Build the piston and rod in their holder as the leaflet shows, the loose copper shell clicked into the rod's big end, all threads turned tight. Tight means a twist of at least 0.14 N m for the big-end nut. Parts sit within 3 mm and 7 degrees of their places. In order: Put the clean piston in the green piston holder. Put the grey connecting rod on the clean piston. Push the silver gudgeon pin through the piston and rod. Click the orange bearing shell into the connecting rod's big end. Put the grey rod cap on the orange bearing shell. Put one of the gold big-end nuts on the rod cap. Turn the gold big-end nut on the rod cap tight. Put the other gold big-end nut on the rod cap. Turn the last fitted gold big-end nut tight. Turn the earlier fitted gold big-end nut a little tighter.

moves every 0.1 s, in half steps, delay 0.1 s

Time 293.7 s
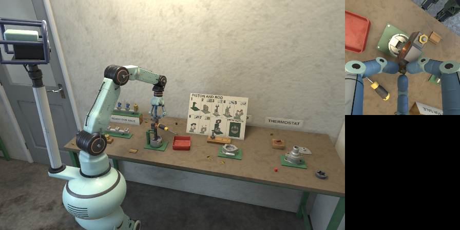C529 R468697598489595472402494518015t500485632i514508632m486508633e423603554

R500500500512402527500
R500500500512402527500
R500502500508436520500
R500502500504474508500
R500502500
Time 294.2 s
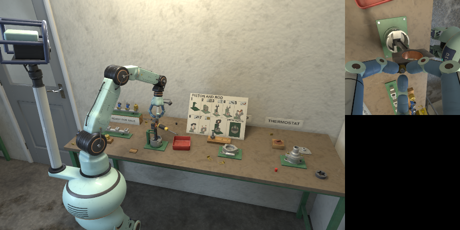C529 R468697598489595472425474439015t500485632i514508632m486508633e423603553

R500500500500500500500
hold
hold
Rt500505500i496498500m504497500
hold
Rt500505500i496498500m504497500
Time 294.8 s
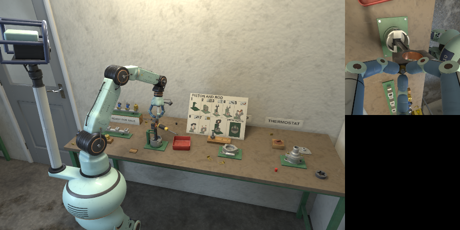C529 R468697598489595472427473438011t500487633i512507632m488507633e423603553

Rt500499500i496498500m500500499
Rt500499500i496498500m500500499
Ri496498500
R500502500i496498500
Rt500501499i499499499m502499499
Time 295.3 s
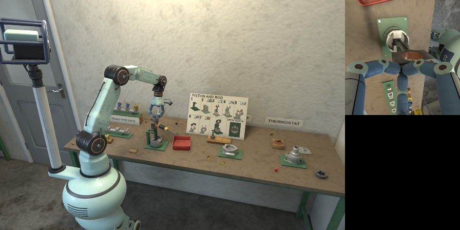C529 R468697598489595472426473438008t500487633i507504633m488507633e423603553

Rt500505497i495497496m507496496
Rt500508495i491495492m512493492
Rt500510494i489494491m513492490
hold
Rm512491490
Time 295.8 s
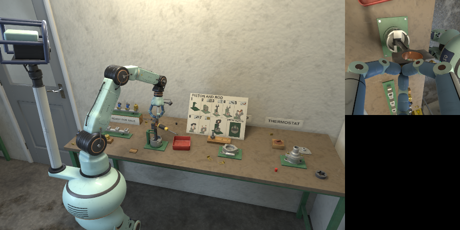C529 R468697598489595472426474438006t500488633i507504632m489508633e423603553

hold
R500502500498514495500
R500502500493552485500
R500502500491584478500
R500502500488596473500
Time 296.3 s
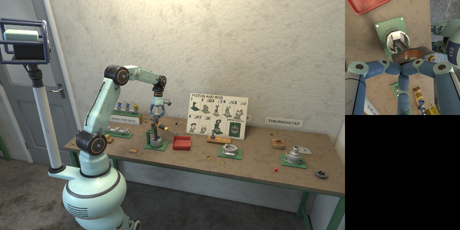C529 R468697598489595472411478460006t500489633i508503632m489508633e423603554

R502502501488596473500i487496490m511490490
R502502501488596473500
R502502501488598473500
R500502500488598473500
R500502500488596473500t500509492i485498490m510490491
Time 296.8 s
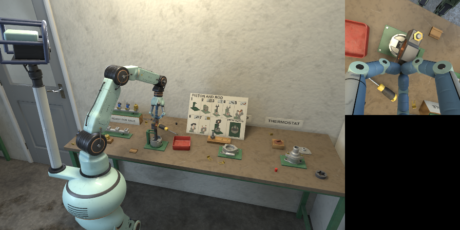C529 R468697598489595473412503548006t500489633i508501632m490508632e423603553

R500502500488598473500
R502502501488596473500
R502500501488596473500
R500500500488596473500i486500491m510490492
R500502500488596473500
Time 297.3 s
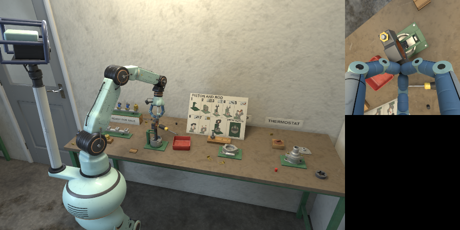C529 R468697598489596473488526596006t500488634i508501632m489507632e423603553

R501502498488596473500
R501502498488596473500
R501502498488596473500
R499502497488596473500
R499502497490590475500t500507495i488498494m511490490
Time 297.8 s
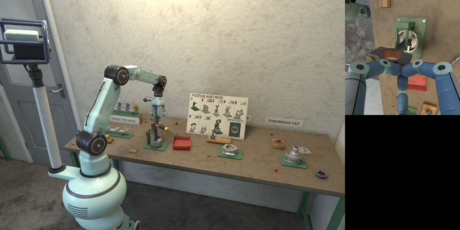C529 R468697598490596473574526562004t500490631i506503630m488507633e423603553

R499500497490576480500
R499500497493562483500
R499500497493556483500i490498494m512490489
R499500497493556485500
R499502497493558485500
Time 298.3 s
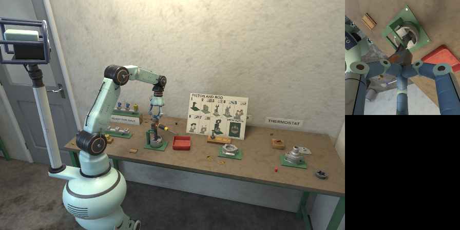C529 R468697598490596472599511502004t500490631i505505631m488506633e422603553

R501502498493558483500i490496494m510493491
R501502498493556483500i490496494
R501502498493556485500
R501502498495556485500
R501502498495556483500
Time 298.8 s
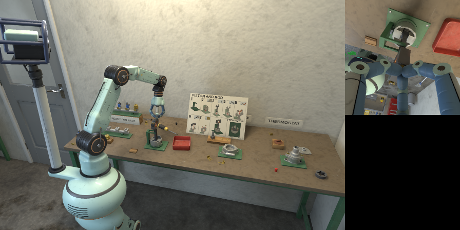C529 R468697598489595472586495450002t500490631i505504631m490506632e423603554

R498502499493556483500
R498502499493556485500
R500502500493556485500
R500504500493556483500
R500502500493556483500
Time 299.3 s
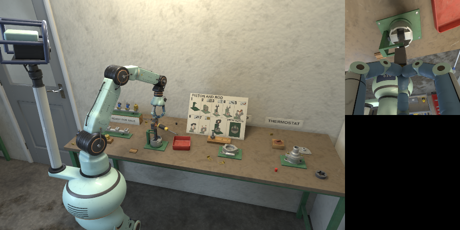C529 R468697598489595472547480414002t500490631i505504631m491507632e423603553

R500502500493556485500
R500502500493556485500
R500502500493556483500
R500502500493556483500i490496493m510490490
R499502502493556483500
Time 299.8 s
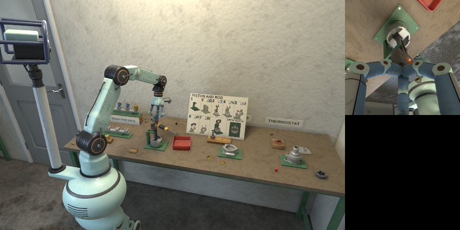C529 R468697598489595472493471405002t500491631i505504631m491507632e423603553

R499504502493556485500
R499504502496548488500
R499502502498526493500
hold
hold
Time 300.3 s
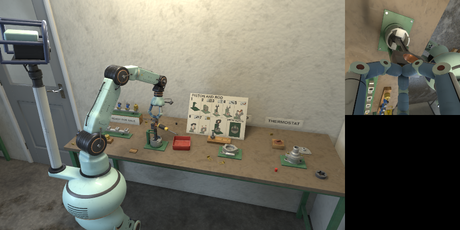C529 R468697598489595472455470416002t500491631i506503632m491507632e423603553

R500500500508498496500t500505497i490497493m509492492
R500498500515500495500t500502499i496499497m504496497
R499496497517500493500t500499500i501500500m499500500
R501498498517492495500t500497500i503501500m497502500
R500498500511458504500t500495500i505502500m496503500
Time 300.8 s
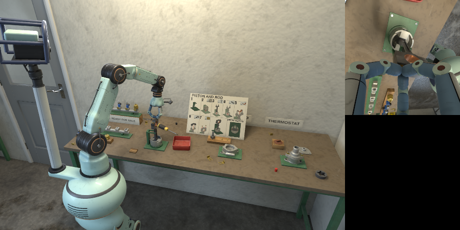C529 R468696598493598482454481413003t500490631i506504632m491506632e420599550

R500500500509422512500i507504500m497502500
R500500500507406515500t500497501i506504501
R500500500505402515500m499499500
R500500500505402515500t500499501
R500500500507402515500
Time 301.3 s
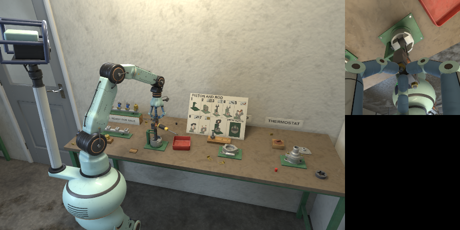C529 R468696598494599484530487405015t500485632i513508632m487508632e419598548

R500500500507402515500
R500500500507402515500
R500500500507400515500
R500500500507402515500
R500500500505402515500
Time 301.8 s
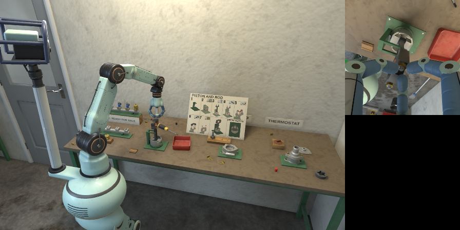C529 R468696598494599485595501468015t500484632i514508633m487508632e419598548

R500500500505408515500
R500504500503442510500
R500508500
R500506500
hold
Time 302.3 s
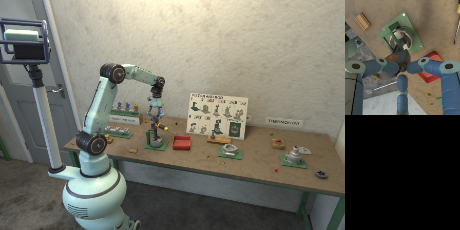C529 R468697598494599485597509520015t500484632i514508633m487508632e419598548

hold
R500502500502472505500
R500502500504444508500
R500500500505434510500
R501500498505438510500t500499501
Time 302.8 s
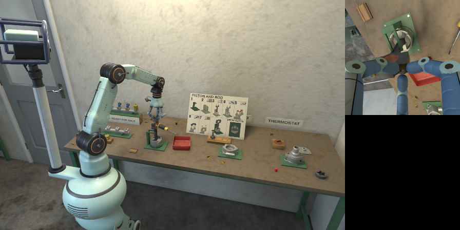C529 R468697598494599485588512546015t500485632i514508633m487508632e419598548

R501500496502462505500
Rm501500500
R500502500500498500500t500498502
R500502500
Rt500503501i496497500m505498500
Rt500504501
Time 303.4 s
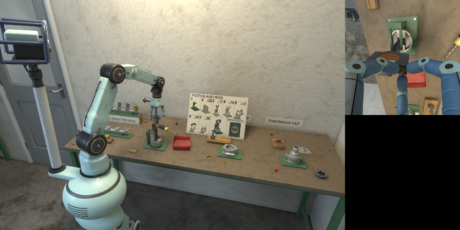C529 R468697598494599485574515565015t500485632i514508633m486508633e419598548

Rt500504501i496497500m500500499
Rt500499500i495498500m499500499
Ri495498500
Rt500501499i499500499m501499499
Rt500507496i492496493m509495494
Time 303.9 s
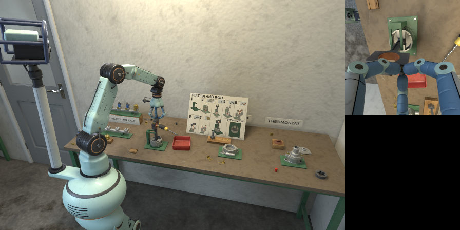C529 R468697598494599485574515565009t500488632i508505633m487508633e419598548

Rt500513492i485492486m517490487
Rt500517488i480489480m522487481
Rt500515490i482489483m520488483
Rt500516488i482488481m523488481
R499502497m523488480
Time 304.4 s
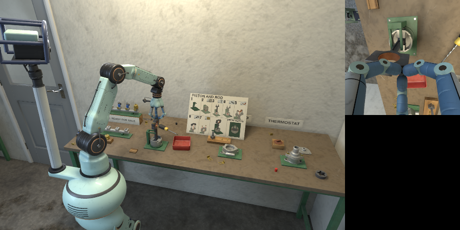C529 R468697598494599485574515565007t500489632i507505632m486507633e419598548

hold
hold
R501502498500502500500
R501502498498512499500
R499502497499522497500
R499502497499526496500
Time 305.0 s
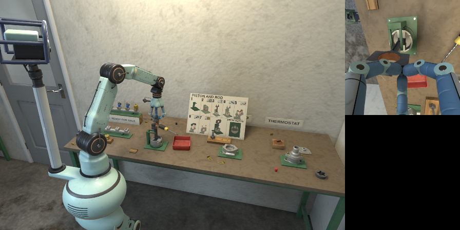C529 R468697598494599485577515563007t500490632i507505632m486508633e419598548

R499502497498526495500
R499502497497526497500
R499502497499528497500i483487482m524488479
R499502497499528496500
R499502496498526495500
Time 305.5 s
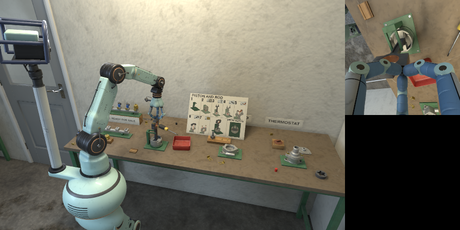C529 R468697598493599485590512542007t500490632i507506632m486508633e419598548

R499502497497526497500
R499502497497526497500
R499502496499520497500
R499502497499514497500
R497502497499512497500
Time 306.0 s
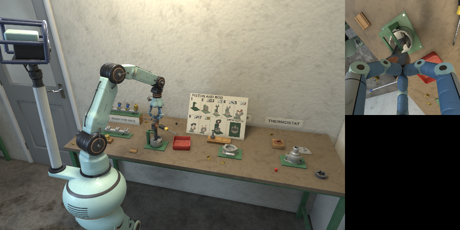C529 R468697598494599485597509521007t500490632i508506632m487508633e419598548

R497502497498510499500
R499502497498510499500
R499502496499510497500
R498502495501510498500
R497502497500510500500
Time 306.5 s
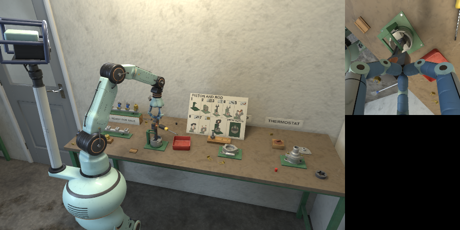C529 R468697598494599485599508512008t500490632i508506632m487509633e419598548

R499502497498510499500
R499502497498510499500
R497502497498510499500
R499502497499510497500t500515487i481488483m523487478
R499502497499510497500
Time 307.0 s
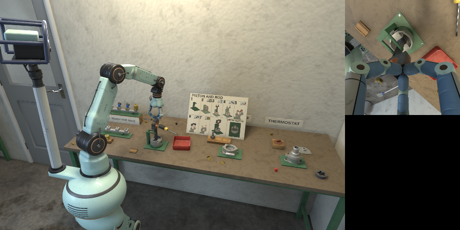C529 R468697598494599485600507504008t500490632i509505633m487509633e419598548

R497502497498510499500
R499502497500510500500
R499502497500510500500
R497502497498510499500
R499502497499512497500
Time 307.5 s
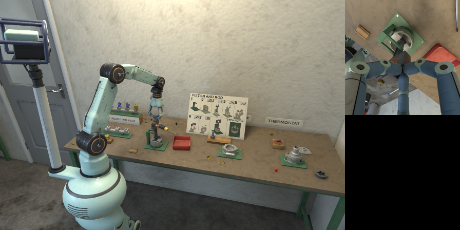C529 R468697598494599486600506496008t500490632i510505633m488510633e419598548

R499502497499518497500i480489484m522486477
R499502497497524497500i479491483
R499502497497526497500
R499502497497526497500i478493483
R499502497499516497500
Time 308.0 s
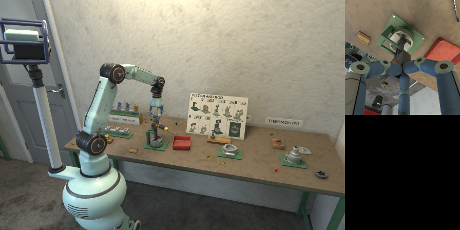C529 R468697598494599485598503479009t500490632i511503633m489511633e419598548

hold
Ri477494484m520483477
hold
Rt500512491i482496489m516487484
R499500497t500504497i493498497m506495495
R499496497497502501500t500499500i501500500m499501500
Rt500497500i503502500m497502500
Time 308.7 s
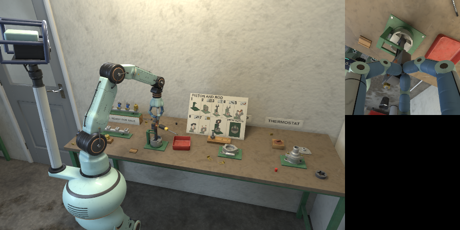C529 R468697598494599486596502472009t500490633i511503633m489512633e419598547

R499496497499496502500t500495500i503503500m496502500
R500496500501478504500t500496500m498501500
R500500500502464505500t500497500i502502500
R499506502501474503500i501502500m500497500
R500508500499490502500i500502500m500496500
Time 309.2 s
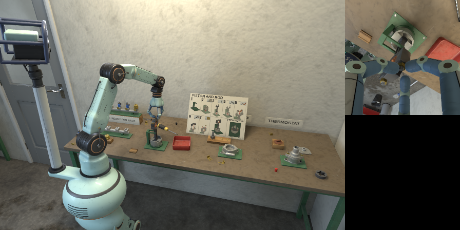C529 R468696598493599484599504486017t500485632i515505633m486513633e419598548

hold
Ri499501499m500498499
hold
Rm500499500
R500500500502494501500
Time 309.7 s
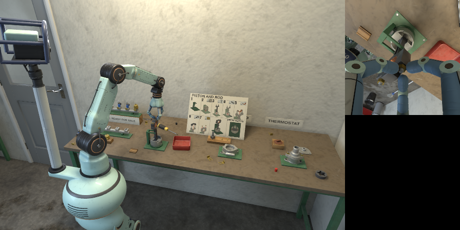C529 R468697598493598484599505491016t500484632i514507633m486509632e419598548

R500500500502466505500
R500500500504442508500
R499502502504458508500
R500500500501486503500
R500500500500498500500
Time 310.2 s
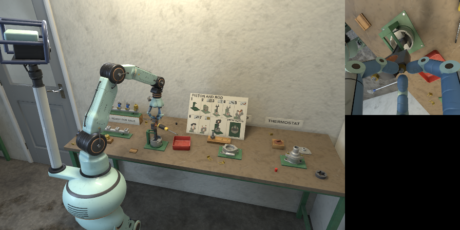C529 R468698598493599484598510520016t500484632i514507632m486508633e419598548

hold
Rt500505500i496498500m504497500
hold
Rt500505500i496498500m505497499
Rt500498500i496498500m505497499
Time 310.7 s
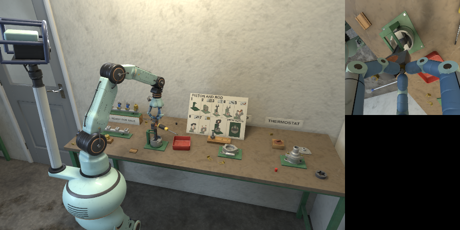C529 R468697598494599484597510521010t500488633i512506632m489507633e419598548

Rt500502498i496498497m504497497
Rt500503497i495498496m504498497
hold
Rt500505497i495498496
Ri494497496m505498497
Rt500505497i494496495m505497496
Rt500506497i493495495m506497496
hold
R502500501500502500500t500507496i492494494m507496495
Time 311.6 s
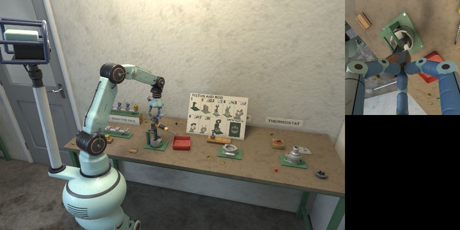C529 R468697598494599484597510521008t500488632i511506632m490505632e419598548

R502502501499510497500i491494493m508495494
R500502500499522497500t500508495i490493492m509495493
R500502500499526497500
R500502500498528495500t500509494i488493491m510494492
R500502500498528495500i487493490m510493492
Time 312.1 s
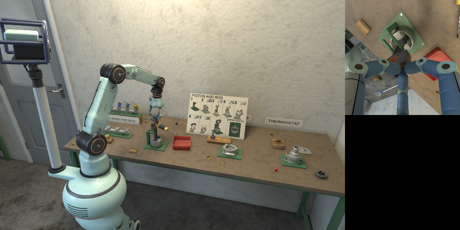C529 R468697598493599484600508505008t500488633i512505633m491506632e419598548

R500502500498526495500t500510493i486492489m511492491
R500502500499520497500
R500502500499514497500t500511492i484492488m511490490
R500502500499510497500t500512491i483492487m512489489
R500502500498510499500
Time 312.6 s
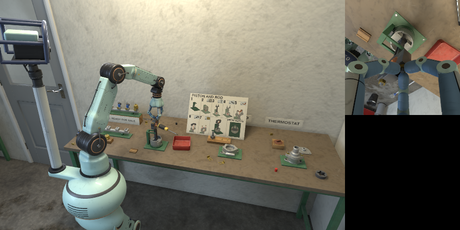C529 R468697598494599484599504487009t500487633i513505633m491507633e419598548

R500502500500510500500t500513490i482492485m513488487
R500502500501510498500
R500502500499510497500t500514490i480492484m514487486
R500502500498510499500
R500502500498510499500t500515488i479491482m515486484
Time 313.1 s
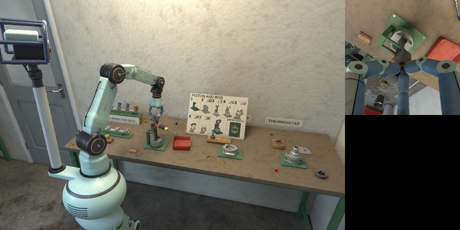C529 R468697598494599484598503479009t500487633i513505633m491507633e419598548

R500502500499510497500
R500502500499510497500t500516488i478491481m516485483
R500502500501510498500t500516487i477491480m516484482
hold
R500500500500498500500
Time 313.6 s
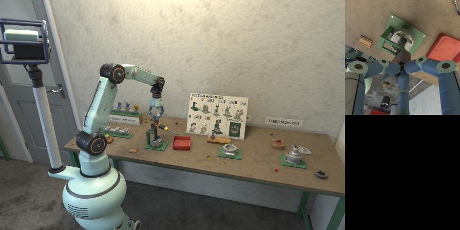C529 R468697598494599485596502471009t500487633i513504633m491508633e419598548

Rt500517487i476491479m516483482
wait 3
R500498500t500511492i483494487m512490489
R502494501t500503499i495498498m503497498
Rt500498500i501501500m499501500
R500494500500496500500t500496500i504502500m497502500
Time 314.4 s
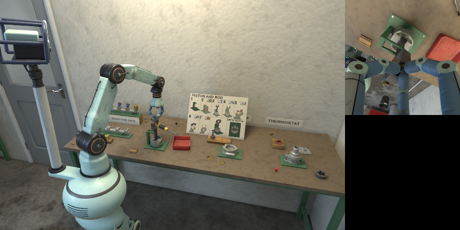C529 R468697598494599484596502473009t500487634i512504633m491507633e419598548

R500496500502472505500
R500500500504450508500i502502500m496502500
R500504500502462505500m497500500
R500508500t500500499i499501499m498499499
Ri499501500
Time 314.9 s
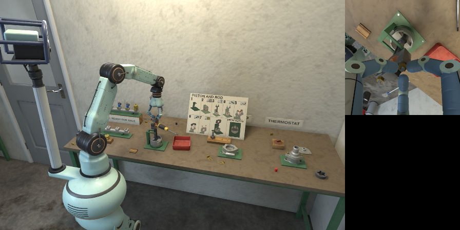C529 R468697598494599485600506498017t500483633i515507633m487509633e419598548

Ri499501500
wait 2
Rt500505500i495498500m504497500
hold
Rt500505500i495497500
Rt500499500i498498500m504498500
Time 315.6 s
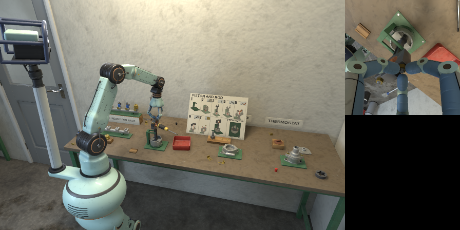C529 R468697598494599484600506498010t500487633i511507633m489506633e419598548

Ri500499499m504498500
Rt500501499i498499498m501500499
Rt500508495i490495493m507496493
Rt500513492i484492488m513492488
Rt500513491i484491487m514491487
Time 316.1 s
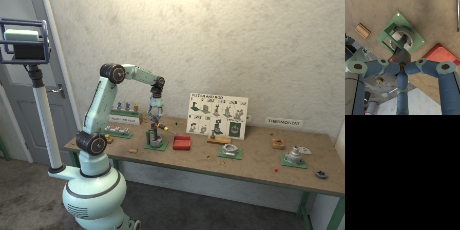C529 R468697598494599484600506498008t500487633i511506633m491506633e419598548

Rt500514490i482489485m516490485
Rt500516489i480488483m518489483
Rt500517487i479487480m520488480
hold
hold
hold
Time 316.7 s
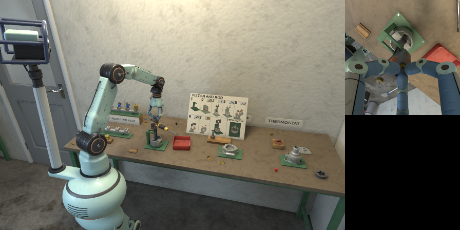C529 R468697598494599485600506498008t500487633i510507633m491506633e419598548

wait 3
R500502500500502500500
R500502500500506500500
R500502500498510499500
R500502500498510499500
R500502500499510497500
R500500500500500500500
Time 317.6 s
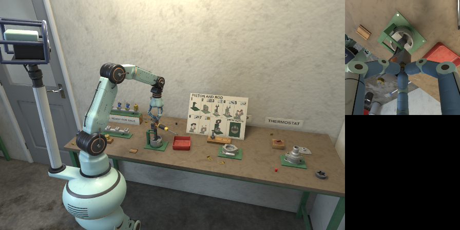C529 R468697598493599484600506494008t500487633i510507633m491506633e419598548

hold
hold
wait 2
Rt500516488i480487482m519487481
R500498500493502502500t500508495i490493493m510493492
R500498500486502504500t500499500i499500500m500500501
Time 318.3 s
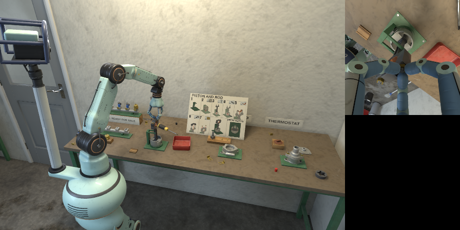C529 R468697598493599484600506494008t500487633i510507633m491506633e419598548

R501498503486500504500t500498500i502501500m498502500
R499496502490500503500t500496500i503502500m497502500
R500496500495500502500t500497500
Rt500499500i502501500m497501500
Rt500501499
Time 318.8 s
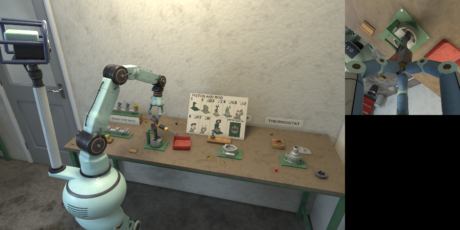C529 R468696598490596475599508493014t500484634i513508633m489507633e422601552

Ri500500499
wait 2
Rt500505500i496497500m505497500
hold
Rt500505500i496497500m505497500
Rt500505500i496497500m505497499
Rt500500499i500500499m505497500
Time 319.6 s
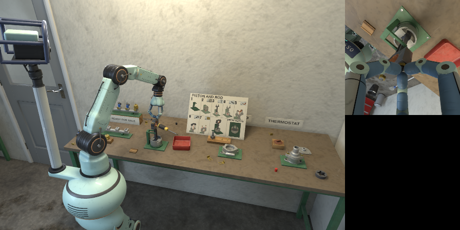C529 R468696598490596475599508493006t500489633i510506633m491505633e422601552

Rt500501498i497498497m502499498
Rt500503497i495497496m503498496
Rt500503498i497498498m501499497
Rt500502499m502499498
hold
hold
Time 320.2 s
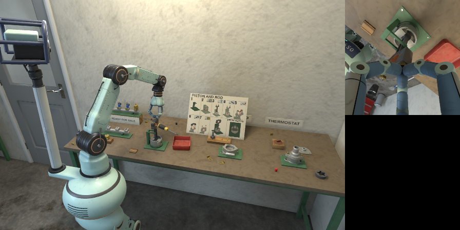C529 R468696598490596475599508493002t500490632i508505631m493504632e422601552

R497500501
hold
R497500501
R497500501
hold
hold
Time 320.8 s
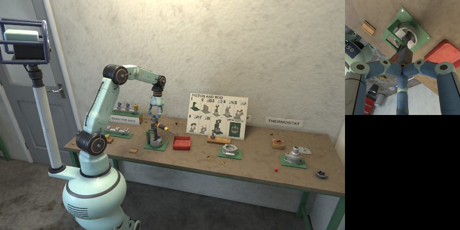C529 R467696598490596475599508493002t500490632i508505631m493504632e421601552

hold
R498498499t500501500m501499500
R498496499t500500499i499500500m500499500
R500494500t500498500i502501500m498501500
R500492500t500495500i504502500m496503500
R500490500t500486501i512507501m487508500
R500486500t500479502i519511502m480512501
